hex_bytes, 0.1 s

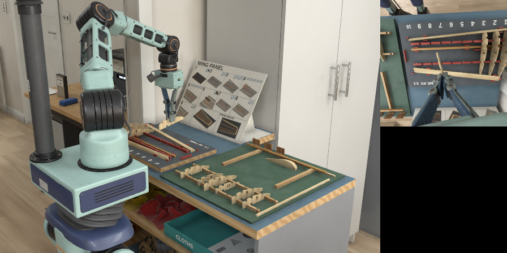R -79 573 1777, 2 100 0, -81 2 59, 2. Base. Camera 701, 0 33 95, 100 1 0

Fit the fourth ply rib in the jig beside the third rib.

85792080D7EE80E88CFFF800800800
